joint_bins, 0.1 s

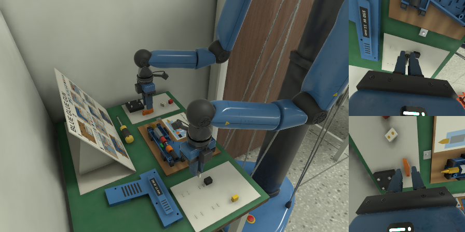R joints 10 6 90 0 -96 -17, 470 -285 836, 0 0 -100, -12 99 0, 27. L joints -11 1 101 0 -102 112, 437 150 861, 0 0 -100, -98 -20 0, 13. Torso joints 752. Base. Camera 661 542 1432, -28 -73 -62, -93 37 -1

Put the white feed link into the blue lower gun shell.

128 128 128 128 128 128 73 119 130 126 127 128 105 21 128 128 128 128
